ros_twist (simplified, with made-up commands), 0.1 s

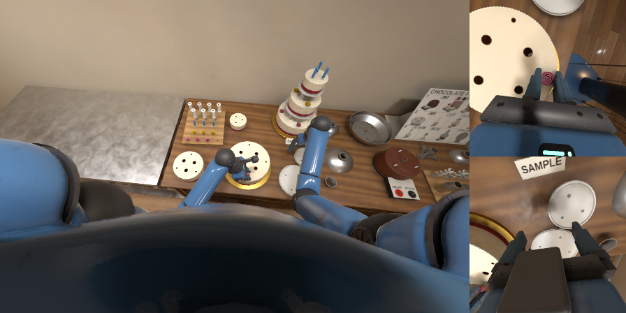R 515 -300 110, 0 0 -100, 0 -100 0, 94. L 340 -30 125, 5 -44 -90, -99 -11 0, 26. Base. Camera 91 7 854, 42 5 -90, 11 -99 0

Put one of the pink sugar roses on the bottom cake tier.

right_twist: {linear: {x: 0.000, y: 0.000, z: 0.000}, angular: {x: 0.00, y: 0.00, z: 0.00}}
right_gripper: {position: 0.094}
left_twist: {linear: {x: 0.001, y: 0.000, z: -0.065}, angular: {x: 0.00, y: 0.00, z: 0.00}}
left_gripper: {position: 0.021}
cmd_vel: {linear: {x: 0.000, y: 0.000}, angular: {z: 0.00}}
